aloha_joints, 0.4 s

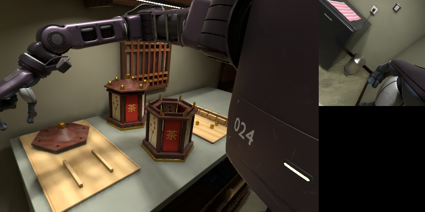R joints 103 82 -113 108 93 -41 -7, 466 -317 240, 3 2 -100, 86 51 3, 36, tips 12 15 104, 20 64 105, 5 63 105, -8 34 56, -17 33 50. Torso joints 807. Base. Camera 253 112 446, -23 -90 -37, -97 22 6
[1.792, 1.431, -1.966, 1.887, 1.619, -0.717, -0.118, 0.45, 0.012, 0.015, 0.104, 0.020, 0.064, 0.105, 0.005, 0.063, 0.105, -0.008, 0.034, 0.056, -0.017, 0.033, 0.050, 0.807, 0.000, 0.000, 0.000]

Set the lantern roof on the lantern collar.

[1.809, 1.435, -1.957, 1.892, 1.626, -0.741, -0.116, 0.45, 0.013, 0.015, 0.104, 0.020, 0.064, 0.105, 0.005, 0.063, 0.105, -0.008, 0.034, 0.055, -0.017, 0.033, 0.050, 0.770, 0.000, 0.000, 0.000]
